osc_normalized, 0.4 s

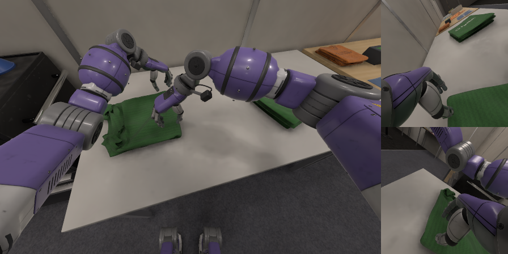R 462 75 887, 0 0 -100, -20 98 0, 42, tips 15 18 124, 21 75 125, 4 75 125, -12 76 122. L 676 128 886, 0 0 -100, -60 80 0, 42, tips 15 -18 125, 21 -75 125, 4 -76 126, -12 -76 122. Base. Head 0 54. Camera 174 0 1253, 59 0 -81, 0 -100 0

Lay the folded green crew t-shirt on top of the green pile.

[0.006, -0.033, -0.011, 0.004, -0.001, -0.014, 0.13, 0.000, 0.000, 0.000, 0.000, 0.000, 0.000, 0.000, 0.000, 0.000, 0.000, 0.000, 0.000, 0.011, -0.035, -0.010, 0.000, 0.000, 0.000, 0.12, 0.000, 0.000, 0.000, 0.000, 0.000, 0.000, 0.000, 0.000, 0.000, 0.000, 0.000, 0.000, 0.000, 0.000, 0.000, 0.000, 0.000]
